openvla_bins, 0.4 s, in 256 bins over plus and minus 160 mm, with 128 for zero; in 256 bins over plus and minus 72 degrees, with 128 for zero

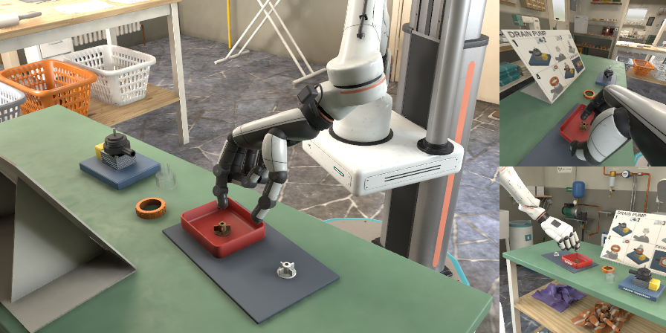R -16 67 913, -27 96 7, -80 -27 54, 33, tips 21 29 176, 22 104 178, 9 62 105, -14 57 93, -30 56 84. Camera 1355, -2 -88 -47

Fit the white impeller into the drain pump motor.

172 151 97 119 107 122 61 128 128 128 128 128 128 128 128 128 128 128 128 128 128 128
